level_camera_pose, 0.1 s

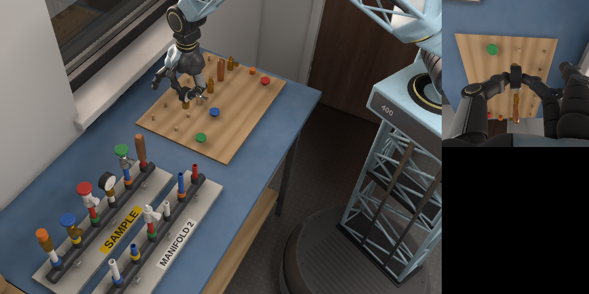R -88 981 1085, -5 100 3, -87 -5 49, 15, tips 0 -20 175, 30 95 176, 0 18 177, -30 105 172. Base. Camera 1154, 2 75 66, 100 -2 0
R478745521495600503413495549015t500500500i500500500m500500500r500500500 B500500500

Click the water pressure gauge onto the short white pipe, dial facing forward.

R477740509496600503413495549000t500528487m500458475r500501499
